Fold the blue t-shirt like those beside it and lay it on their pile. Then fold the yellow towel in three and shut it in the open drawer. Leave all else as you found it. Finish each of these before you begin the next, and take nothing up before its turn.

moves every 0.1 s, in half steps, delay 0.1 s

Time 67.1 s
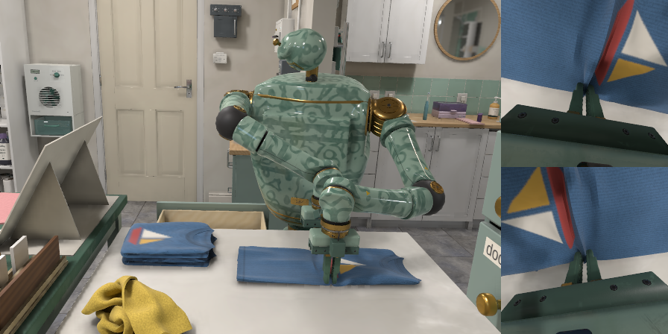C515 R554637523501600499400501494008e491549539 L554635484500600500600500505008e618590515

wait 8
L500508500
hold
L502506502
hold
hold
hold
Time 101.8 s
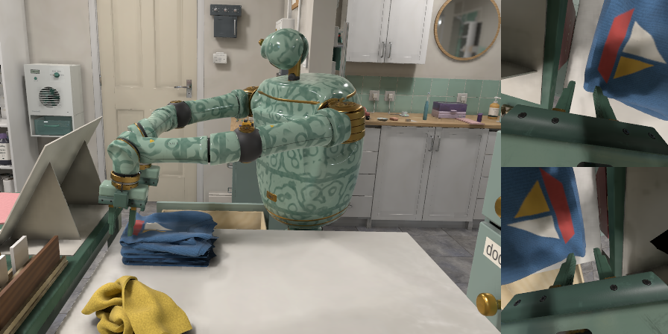C515 R422616542487599500401487492038e442556613 L422615503487599499599513507038e500559517

R512454503499500510507 L508450501501500510508
R520454502 L518450500
R528456501502500500508 L526454501500500498507
R532456501502500496500 L532456501500500496500
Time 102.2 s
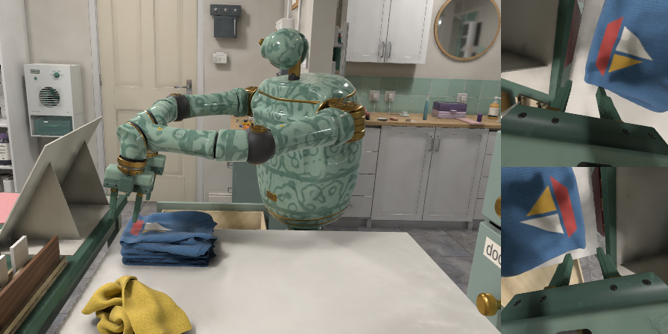C515 R425607543481598499402481493053e441551615 L425605504481598499598519507053e507557506

R534458502501500494506 L534456502501500494507
R534458502501500494500 L536458502501500492500
R536458504501500494507 L534458502501500492507
R536458504501500494500 L534458502503500494500
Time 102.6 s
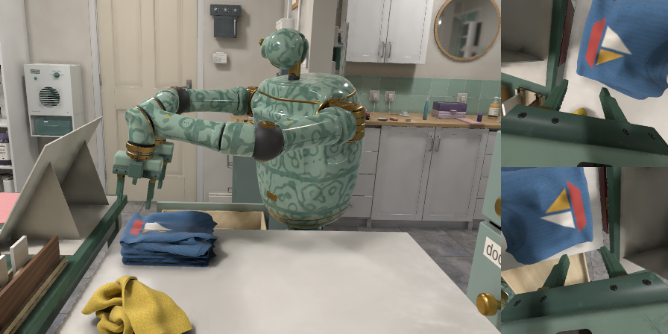C515 R432598543485599500401485493066e441545615 L432596504485599499599515507067e511553500

R536458502501500492507 L536458502503500494507
R536458502 L536458502501500492500
R536458502501500494507 L534456502501502492507
R534460503501500494500 L534456502501502492500
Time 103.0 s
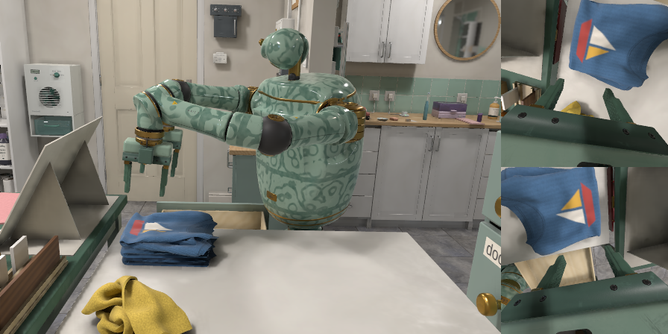C515 R439589543489599500401489493080e442539615 L439588504489599500599511507081e515548496

R534460502501500494505 L534458502501500494505
R532462501501500494500 L530462501501500494500
R528468501501500494503 L526466503501500494500
R520474502 L520474502
